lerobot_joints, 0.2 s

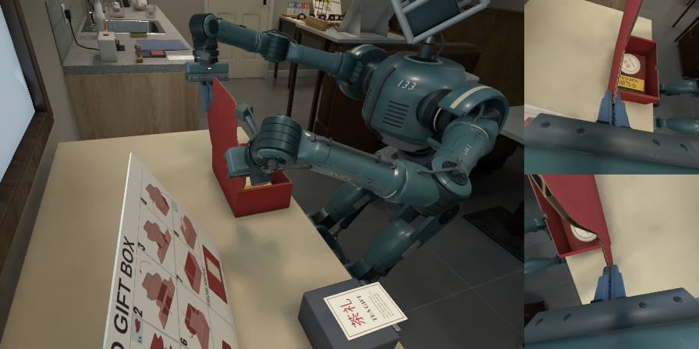R joints 101 22 -82 51 100 -100 -57, 601 -157 987, 0 19 -98, 100 -1 0, 2. L joints 83 34 -62 57 113 -90 -65, 597 165 968, 0 -70 -71, -100 0 0, 2. Torso joints 280. Base. Camera 787 700 1334, -33 -77 -54, -93 35 8
{"right_j1.pos": 100.6, "right_j2.pos": 21.6, "right_j3.pos": -82.1, "right_j4.pos": 50.9, "right_j5.pos": 100.0, "right_j6.pos": -99.5, "right_j7.pos": -57.4, "right_grip.pos": 2, "left_j1.pos": 83.4, "left_j2.pos": 33.6, "left_j3.pos": -61.5, "left_j4.pos": 56.6, "left_j5.pos": 112.7, "left_j6.pos": -89.6, "left_j7.pos": -64.5, "left_grip.pos": 2, "t1.pos": 280.2, "forward.pos": 0.0, "left.pos": 0.0, "turn_left.pos": 0.0}

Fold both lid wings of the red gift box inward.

{"right_j1.pos": 101.8, "right_j2.pos": 24.9, "right_j3.pos": -84.5, "right_j4.pos": 58.1, "right_j5.pos": 101.6, "right_j6.pos": -96.7, "right_j7.pos": -44.4, "right_grip.pos": 0, "left_j1.pos": 82.1, "left_j2.pos": 40.5, "left_j3.pos": -63.6, "left_j4.pos": 70.0, "left_j5.pos": 111.9, "left_j6.pos": -79.8, "left_j7.pos": -51.6, "left_grip.pos": 0, "t1.pos": 280.2, "forward.pos": 0.0, "left.pos": 0.0, "turn_left.pos": 0.0}
